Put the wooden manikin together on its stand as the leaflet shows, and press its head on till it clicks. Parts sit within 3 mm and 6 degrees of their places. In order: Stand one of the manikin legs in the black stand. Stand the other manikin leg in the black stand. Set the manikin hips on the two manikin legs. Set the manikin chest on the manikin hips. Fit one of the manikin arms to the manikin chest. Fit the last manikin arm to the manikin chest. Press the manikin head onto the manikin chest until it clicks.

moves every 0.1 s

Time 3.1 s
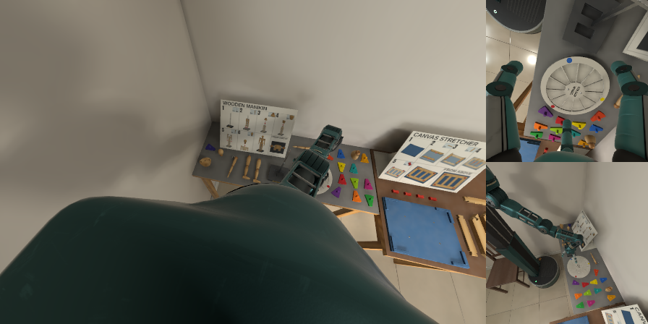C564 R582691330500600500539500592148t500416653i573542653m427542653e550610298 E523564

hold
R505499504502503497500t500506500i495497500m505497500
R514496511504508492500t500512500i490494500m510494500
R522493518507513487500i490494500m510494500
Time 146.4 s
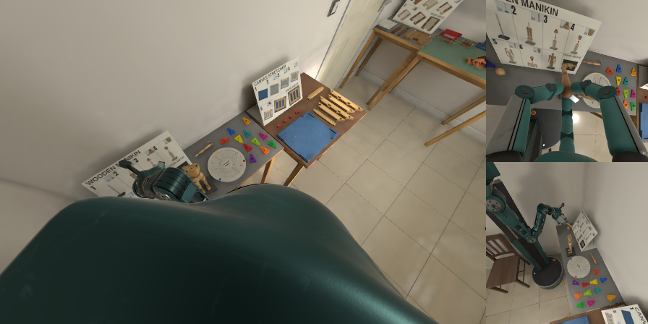C564 R426639303472581552592506540015t500485650i514508650m487508650e491644252 E523564

B569500500
B572500500
B574500500
B573500500
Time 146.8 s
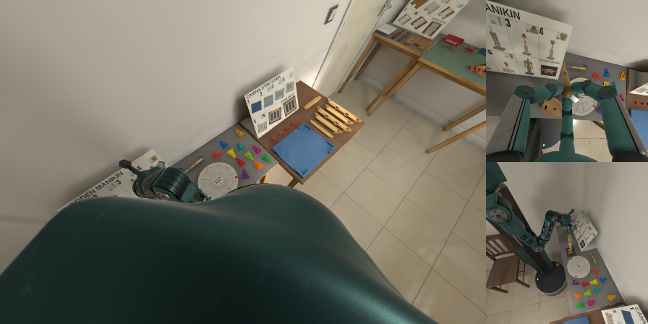C564 R426639303472581552592506540015t500485650i514508650m487508650e490644251 E523564

B572500500
B571500500
B567500500
B563500501
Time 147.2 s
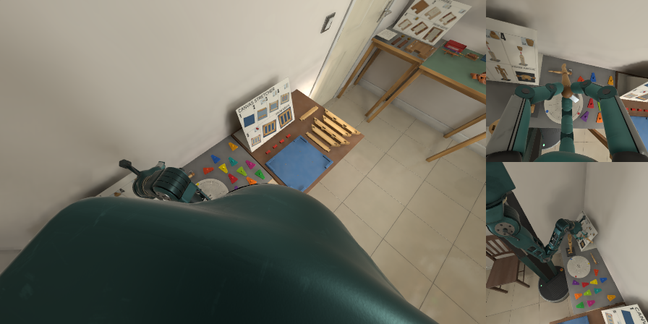C564 R426639303472581552592506540015t500485650i514508650m487508650e491644252 E523564

B556500501
B550500500
B543500500
B535500500
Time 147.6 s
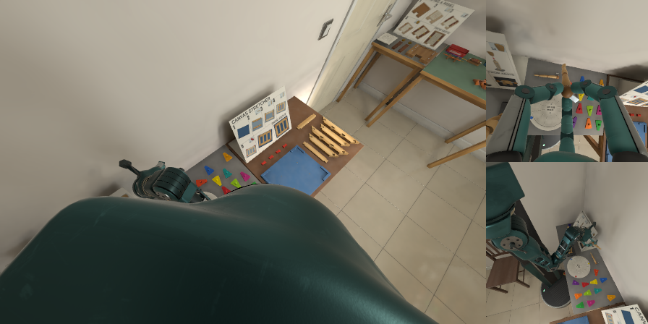C564 R426639303472581552592506540015t500485650i514508650m487508650e492644254 E523564

B526500500
B517500500
hold
B502500507
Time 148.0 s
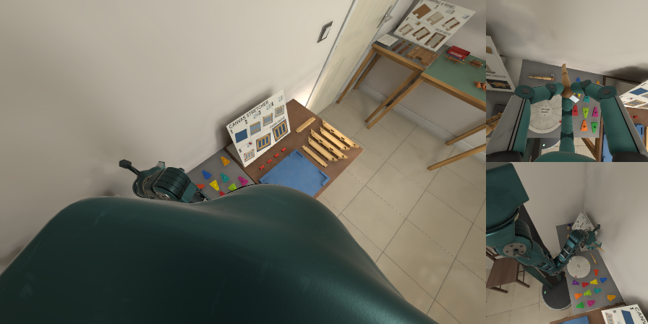C564 R426639303472581552592506540015t500485650i514508650m487508650e492644254 E523564

B499500520
B500500538
B500500552
R500500501 B500500563
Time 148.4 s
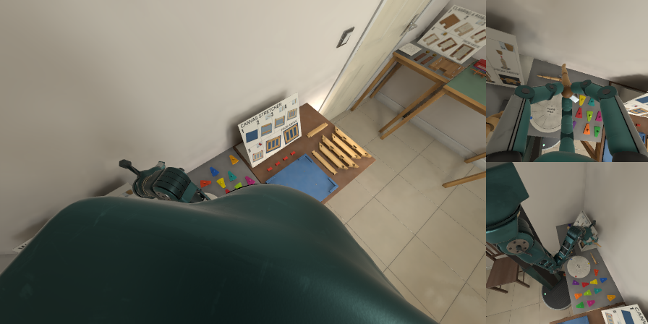C564 R426639303472581552592506540015t500485650i514508650m487508650e493644255 E523564

B500500571
R499500499 B500500574
B500500573
B500500568
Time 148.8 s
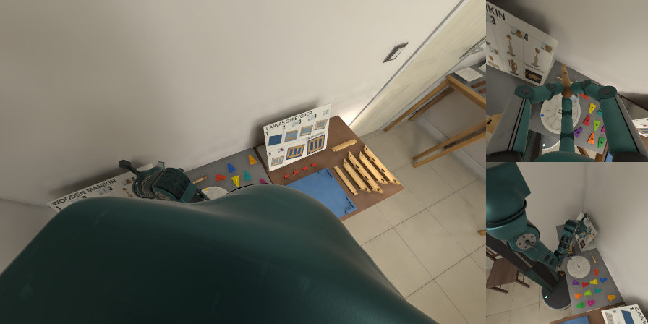C564 R426639303472581552592506540015t500485650i514508650m487508650e493644255 E523564

B500500559
B500500546
B500500531
Ri494495497 B500500515
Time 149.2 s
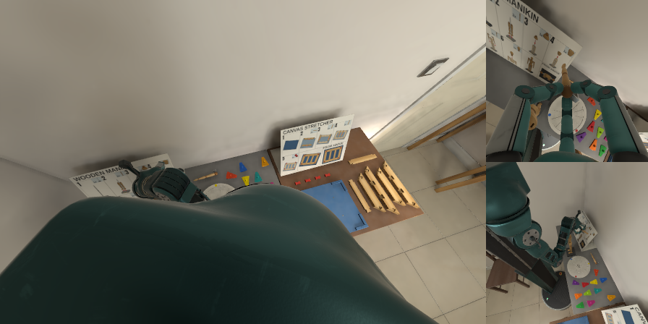C564 R426639303472581552592506540015t500485650i514508650m487508650e492644255 E523564

R501500501i494495497
hold
R501500500i493495496
Ri493495496
